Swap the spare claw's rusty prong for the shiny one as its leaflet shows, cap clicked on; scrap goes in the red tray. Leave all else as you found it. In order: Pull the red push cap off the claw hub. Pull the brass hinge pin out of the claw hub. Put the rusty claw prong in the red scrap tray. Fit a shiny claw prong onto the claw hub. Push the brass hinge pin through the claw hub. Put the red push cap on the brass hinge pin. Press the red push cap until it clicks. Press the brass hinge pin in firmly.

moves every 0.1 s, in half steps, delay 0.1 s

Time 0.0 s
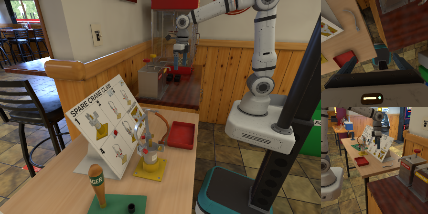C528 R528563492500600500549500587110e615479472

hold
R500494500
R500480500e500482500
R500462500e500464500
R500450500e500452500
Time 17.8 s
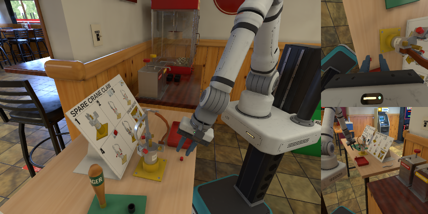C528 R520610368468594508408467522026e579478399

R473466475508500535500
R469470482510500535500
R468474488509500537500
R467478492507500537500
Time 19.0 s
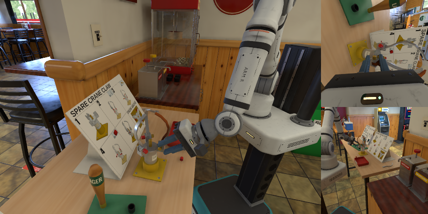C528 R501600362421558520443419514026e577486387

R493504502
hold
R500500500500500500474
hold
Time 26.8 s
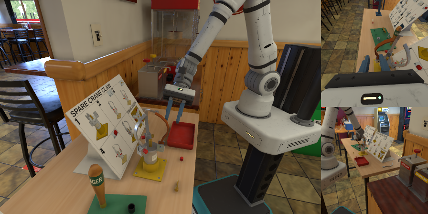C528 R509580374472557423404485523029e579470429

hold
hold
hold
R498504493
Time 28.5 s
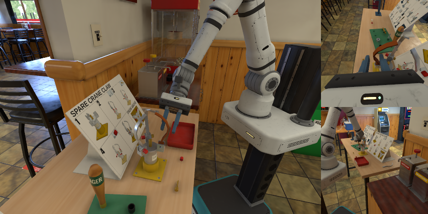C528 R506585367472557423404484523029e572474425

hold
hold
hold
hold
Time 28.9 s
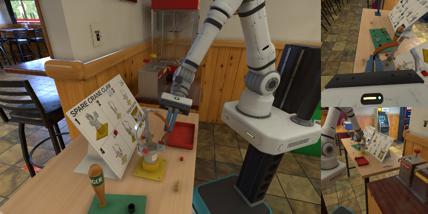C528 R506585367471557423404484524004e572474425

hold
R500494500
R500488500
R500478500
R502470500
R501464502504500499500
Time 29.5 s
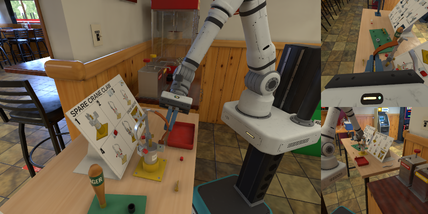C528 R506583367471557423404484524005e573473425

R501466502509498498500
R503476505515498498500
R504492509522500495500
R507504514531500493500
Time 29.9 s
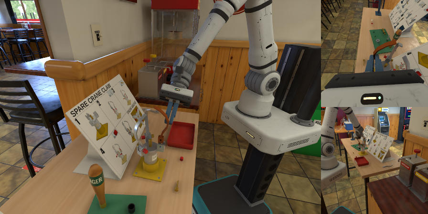C528 R506578367472560425404484523004e580470427

R508512516535500490500
R508516518537500491500
R509520521539500491500
R510522525539500491500
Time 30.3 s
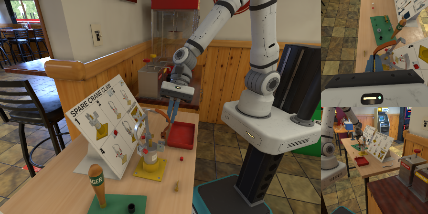C528 R507579370477578442403485519004e584468426

R514524528539500491500
R515526532537500491500
R516528535539500491500
R519530540539500491500
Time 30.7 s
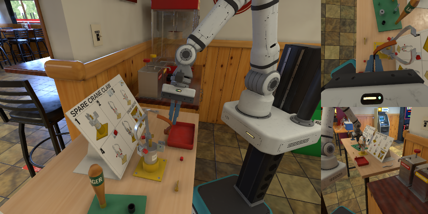C528 R510584375482592464402487515004e585468423

R520532544539500491500
R523536549539500491500
R524538551539500491500
R526542554539500491500
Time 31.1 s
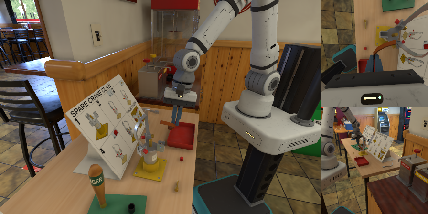C528 R514590384488599490401489511004e583470420

R527544556537500493500
R530546561537500493500
R532548563537500491500
R533550566539500491500
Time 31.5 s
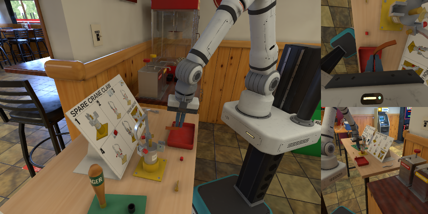C528 R520599395494599515401493509004e578472416

R533552566539498491500
R535554566537498491500
R535554566535500492500
R531556557531500493500
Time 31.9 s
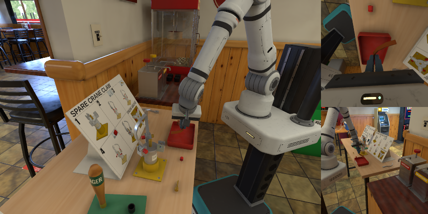C528 R525608407499593538400497507004e570478410

R524558545526500496500
R516556529517500496500
R509552515
R503542505
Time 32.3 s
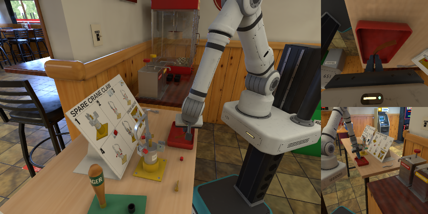C528 R532621418504583556400500507004e560487403

R502532500
R500518500
R500510500
hold
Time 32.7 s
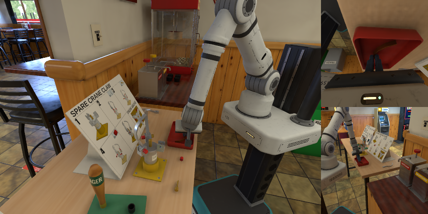C528 R532627419504582557400500507004e556492401

hold
R500506500
R500502500500500500518
hold
R500500500
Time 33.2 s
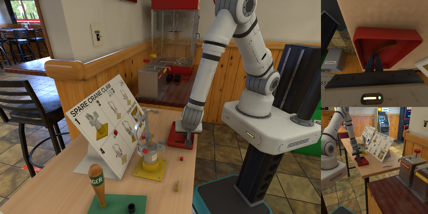C528 R532627419504582558400500507004e556492401

R500500500498500500500
hold
hold
R500498500
R500492498
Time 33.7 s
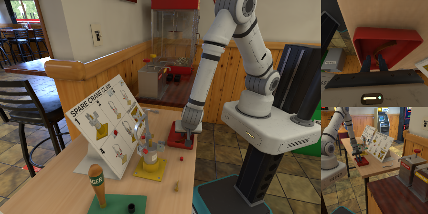C528 R532628419504582557400500507022e556492401

R500484498
R500468498
R499456504500504500513
R496446517500510500500
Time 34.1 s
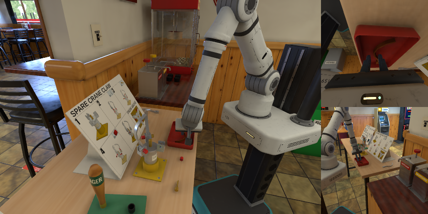C528 R532625418504582557400500507022e558489402

R491440537500518498500
R487438561500528498500
R483440578502536499500
R481444586502540499500
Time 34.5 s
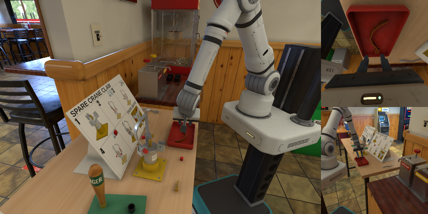C528 R530613425511582556402501518035e563482411

R479446585502540499500
R479450585502540499500
R478454583502540500500
R474462580502540500500
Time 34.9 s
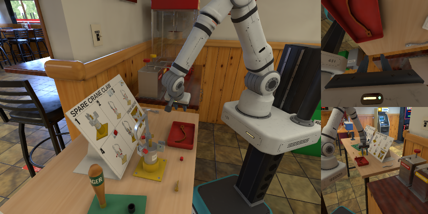C528 R526602442527581551411501545035e564479424

R471466575502540499500
R468474570500540498500
R465480568500540498500
R461488565502540499500
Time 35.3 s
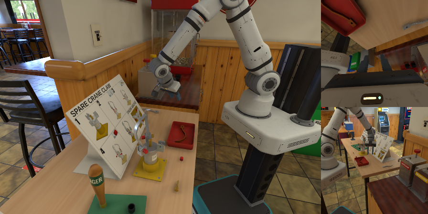C528 R521595457541581542427502568035e561480435

R460494560502540499500
R456502555502540499500
R455508551502540499500
R450518545500540500500
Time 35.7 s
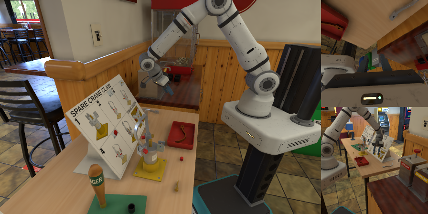C528 R512594470552580529449502586035e552486444

R448524543500540500500
R445530540502540499500
R441536537502540499500
R439544532502540500500
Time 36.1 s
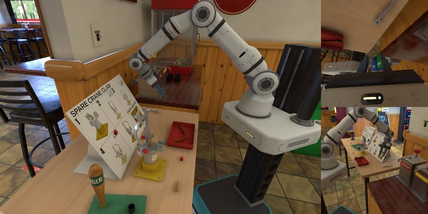C528 R502598479559580514475502597035e542498454

R437548530500540500500
R436552526500540500500
R434556525500540500500
R439554522502538500500
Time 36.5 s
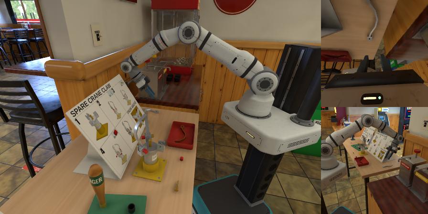C528 R489607485561579497503501600035e532517463

R446548518500532500500
R460534513500524500500
R473524508500516500500
R487510503
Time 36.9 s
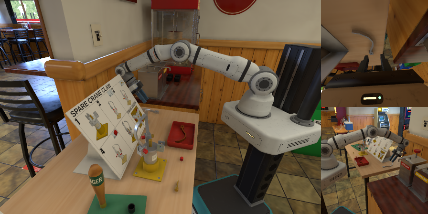C528 R478617489559579483526501597035e525538469

R496504499
hold
hold
hold
R502508499
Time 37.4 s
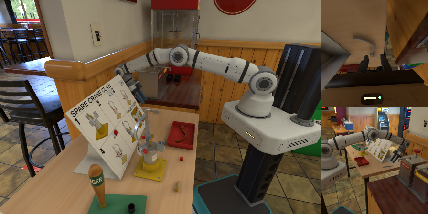C528 R476618489559579482529501596035e525542470

R507518496
R512534493
R515544491
R514546493
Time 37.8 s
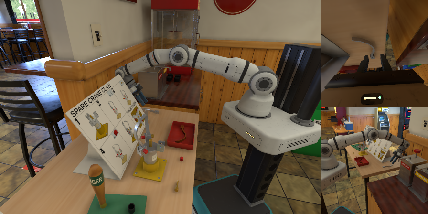C528 R478622488559579482529501596035e525541470

R512538495
R509526496
R507516498
hold
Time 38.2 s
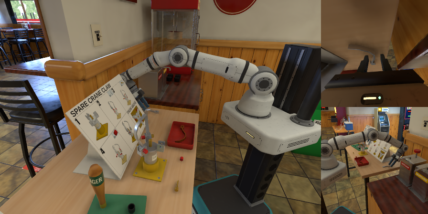C528 R480630487559579482529501596035e524543470

R500502500
hold
R500500500500500500465
hold
hold
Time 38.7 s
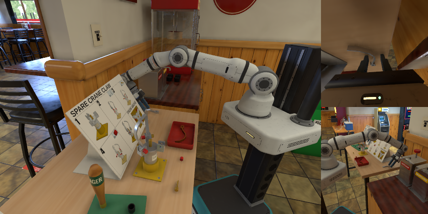C528 R480630487559579482529501596035e524543470

hold
hold
hold
hold
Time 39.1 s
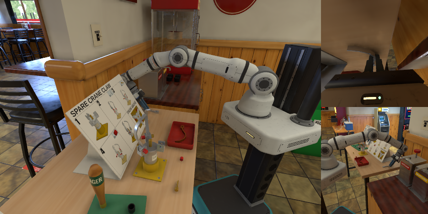C528 R480630487559579482529501596005e524543470

hold
hold
hold
R500496500
R502488500
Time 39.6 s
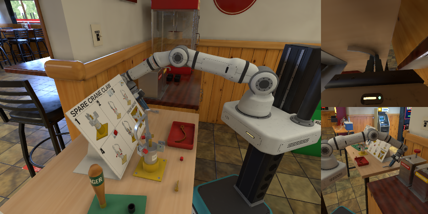C528 R480630487559579482529501596004e524543470

R502476499502502500500
R507466496505506503500
R511460490509510506500
R518458484514516510500
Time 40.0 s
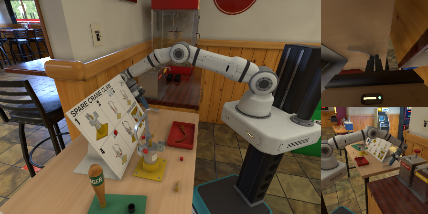C528 R481626486557580482531499595004e525538469

R524458479518522513500
R527460476521524513500
R529462472523526516500
R528462470525528516500
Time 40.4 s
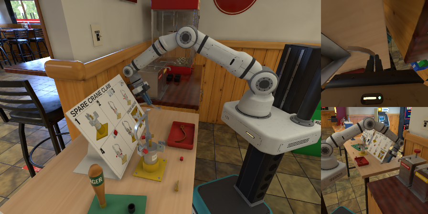C528 R486618482547587485546490588004e531519466

R529462466523528516500
R527462463523526516500
R526464459523526516500
R525462457523528516500
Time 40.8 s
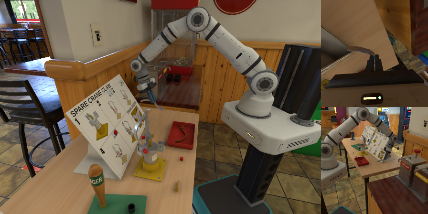C528 R491611475535594493563483576004e541501459

R525464450523528516500
R522464446523528516500
R521464439523526516500
R520464435523526514500
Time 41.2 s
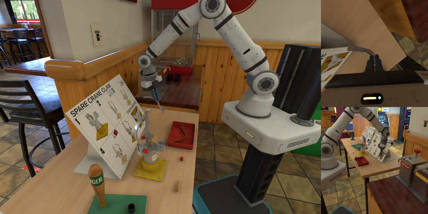C528 R496604466524597501577480561004e551488451

R520464429523528514500
R517466424523528516500
R514466417523528516500
R515466413523526516500
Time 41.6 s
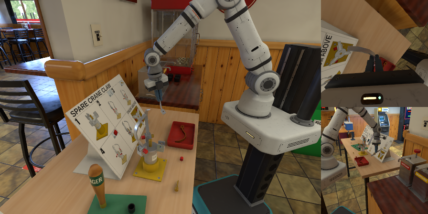C528 R500597450514598516590481539004e561479440

R512468408523526516500
R511468406523526516500
R509468403521526513500
R510470401521526513500
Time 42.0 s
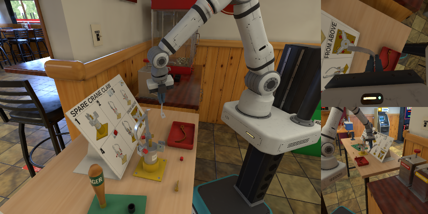C528 R502590432508595530597486519004e568475429

R508472401521526513500
R508474399519524515500
R506474399519522515500
R506474399519522513500
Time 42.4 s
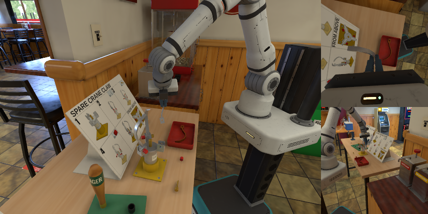C528 R504584411505591542600494501004e570476418

R504474398519524513500
R505476396518522513500
R504476398518522513500
R506476401518520513500
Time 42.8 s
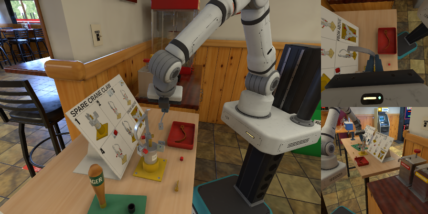C528 R505579391504585553599504485004e569480406

R504482408516518510500
R503490420514516510500
R503500445511512507500
R502508466505508503500
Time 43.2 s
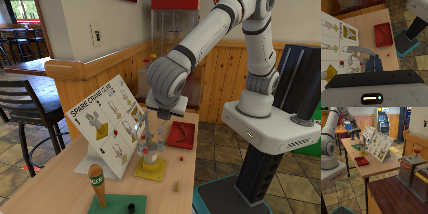C528 R505576373505579561596514474004e566488393

R501510486
R499508496
R500504500
R502502500502500500500
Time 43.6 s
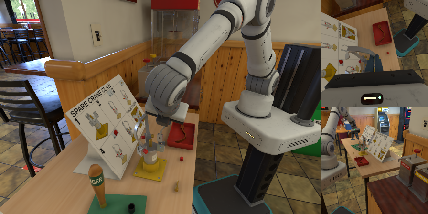C528 R505578370506578562595515472004e564492389

hold
hold
hold
R500500502
R500506500500498502500
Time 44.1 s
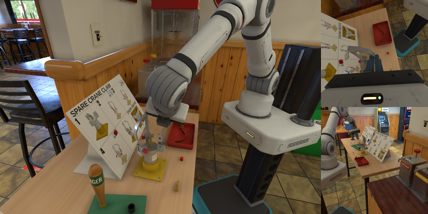C528 R505578370506577563595515472004e564492389

R500508498
R502508499
R500506500
R501504504
